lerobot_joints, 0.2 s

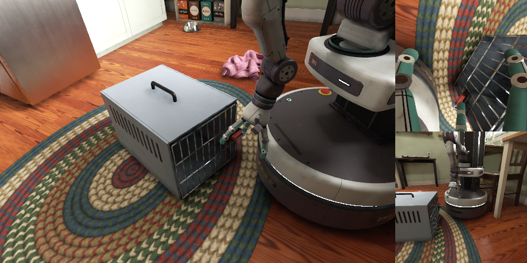R joints -4 63 140 -44 61, 355 21 295, 35 2 -94, 51 -84 17, 119, tips 0 -69 123, 59 34 123, -59 34 123. Torso joints 172. Camera 572 483 775, -14 -75 -65, -97 25 -8
{"j1.pos": -3.6, "j2.pos": 63.3, "j3.pos": 140.4, "j4.pos": -44.1, "j5.pos": 61.2, "grip.pos": 100, "thumb_x.pos": 0.0, "thumb_y.pos": -68.6, "thumb_z.pos": 123.2, "index_x.pos": 59.2, "index_y.pos": 34.2, "index_z.pos": 123.3, "middle_x.pos": -59.2, "middle_y.pos": 34.2, "middle_z.pos": 123.3, "t1.pos": 172.2}

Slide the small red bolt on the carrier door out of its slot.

{"j1.pos": 4.3, "j2.pos": 72.6, "j3.pos": 137.0, "j4.pos": -50.2, "j5.pos": 53.3, "grip.pos": 100, "thumb_x.pos": 0.0, "thumb_y.pos": -68.5, "thumb_z.pos": 123.2, "index_x.pos": 59.2, "index_y.pos": 34.2, "index_z.pos": 123.3, "middle_x.pos": -59.2, "middle_y.pos": 34.2, "middle_z.pos": 123.3, "t1.pos": 172.2}
